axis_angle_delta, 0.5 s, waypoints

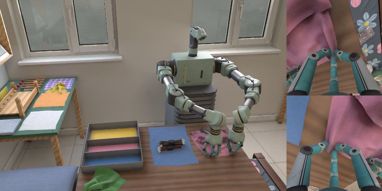R 627 -38 17, 0 1 -100, -1 100 1, 18, tips 0 -27 149, 10 6 147, -10 6 147. L 619 93 15, 0 -2 -100, -2 100 -2, 4, tips 0 6 145, 10 -6 146, -9 -7 146. Base. Camera 1656 -542 973, -88 10 -47, 12 99 -2

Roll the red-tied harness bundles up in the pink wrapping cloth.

right position: -0.1 0.1 -0.4; rotation: 0.86 0.51 0.07 0.6; gripper: 0.0; thumb: 0.0 2.6 -0.7; index: 0.0 0.1 0.0; middle: 0.0 0.0 0.0
left position: -0.1 0.0 -0.3; rotation: -0.12 0.94 -0.32 0.2; gripper: 0.0; thumb: 0.0 -0.5 -0.3; index: 0.1 0.0 0.1; middle: -0.1 0.1 0.1
base: 0.0 0.0 0.0
